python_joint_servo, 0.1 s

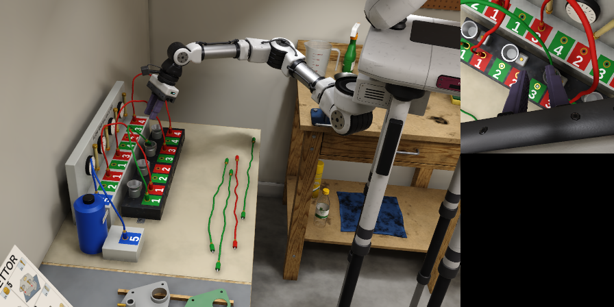R joints 40 103 -88 83 106 -65 -14, 883 105 229, 31 36 -88, 83 -56 6, 24. Torso joints 659. Base. Camera 166 1473 1087, 25 -80 -55, -94 -33 5
arm.servo_j([0.699, 1.794, -1.541, 1.451, 1.844, -1.133, -0.240])
arm.gripper.move(0.024)
torso.move(0.659)
base.move(0.000, 0.000, 0.000)

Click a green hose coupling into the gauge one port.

arm.servo_j([0.702, 1.820, -1.621, 1.476, 1.794, -1.130, -0.184])
